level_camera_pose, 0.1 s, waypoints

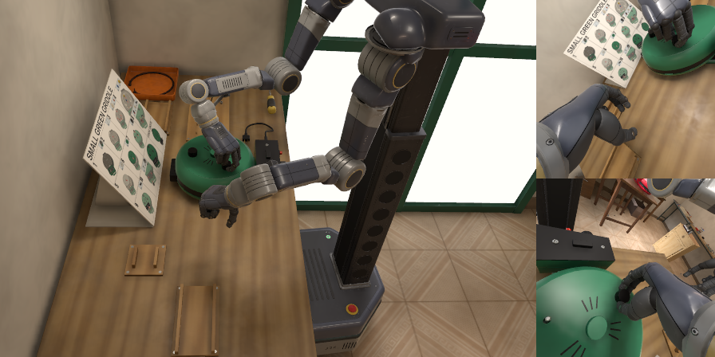R -48 968 1065, 0 100 0, 79 0 -62, 20, tips 14 29 124, 24 63 125, 6 64 125, -10 43 56, -22 41 51. L -48 929 814, 0 100 0, 82 0 -57, 41, tips 15 -19 125, 24 -74 125, 6 -75 125, -10 -40 66, -21 -39 59. Base. Camera 1092, 5 69 72, 100 -8 0
R488742516500600500579500438020t500500500i500500500m500500500r500500500l500500500 L488732454500600500582500443041t500500500i500500500m500500500r500500500l500500500 B500500500

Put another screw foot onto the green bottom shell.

R489742516500600500527500404005t503512497i499493498m500495498 Lm500500501
